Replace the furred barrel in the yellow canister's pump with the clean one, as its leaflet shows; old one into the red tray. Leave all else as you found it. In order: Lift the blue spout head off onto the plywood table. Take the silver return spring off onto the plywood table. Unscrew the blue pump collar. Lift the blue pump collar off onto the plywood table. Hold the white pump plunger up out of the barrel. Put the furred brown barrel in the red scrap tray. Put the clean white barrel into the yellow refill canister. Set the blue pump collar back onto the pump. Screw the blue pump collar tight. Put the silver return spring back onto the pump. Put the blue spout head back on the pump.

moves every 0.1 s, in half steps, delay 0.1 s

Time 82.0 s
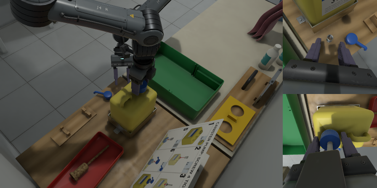C555 R511676381500600500465500406058e446578367 L493709408507576436401500490045e553617484

R500498500500392500500e510468497
R500500500500390500500
R500500500500390500500
R500500502500392500500
R500498500500392500500e516468501
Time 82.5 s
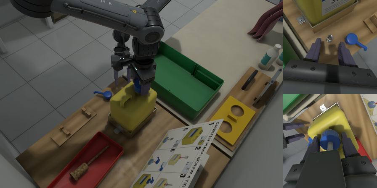C555 R511676381500600500563500423058e449571366 L493709408506576436401500490045e553617484

R500500498500390500500
R500500498500390498500
R500500502500392500500
R500498500500392500500e518468505
R500498500500392500500
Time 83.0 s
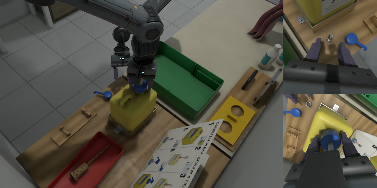C555 R511676381500600500599500515058e453562367 L493709408506576436401500490045e553617484

R500498500500392500500
R500500500500390500500e510484505
R500500500500390500500e502496500 Le500500502
R500500500500392500500e500500500
R500500500502392500500e500500500
